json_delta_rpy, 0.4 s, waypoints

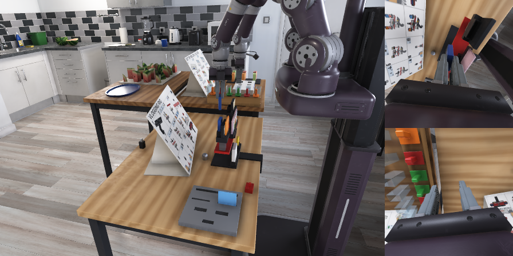R 333 -422 241, 1 1 -100, -14 99 1, 43. L 378 -60 265, 0 1 -100, -98 -22 0, 11. Base. Camera 205 971 607, 26 -86 -43, -96 -27 -3

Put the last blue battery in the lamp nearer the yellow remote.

{"right": {"position": {"x": 0.1, "y": -0.1, "z": -0.1}}, "left": {"position": {"x": -29.3, "y": -67.5, "z": 1.6}, "rotation": {"roll": -0.4, "pitch": 0.2, "yaw": -12.8}, "grip": 0.00}, "base": {"forward": 0.1, "left": 0.0, "turn_left": 0.0}}
